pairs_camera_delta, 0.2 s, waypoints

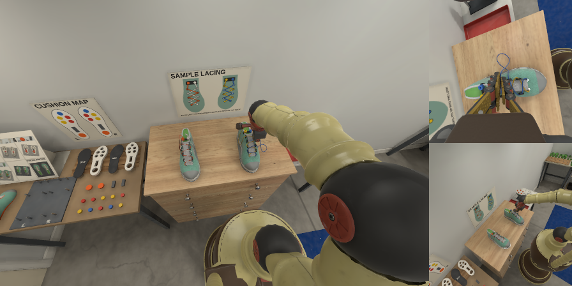R 216 -23 802, 21 29 93, 0 95 -30, 2. Camera 1730, 0 -58 -82

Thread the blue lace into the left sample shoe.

position x=+0 y=+0 z=+0 grip=-1
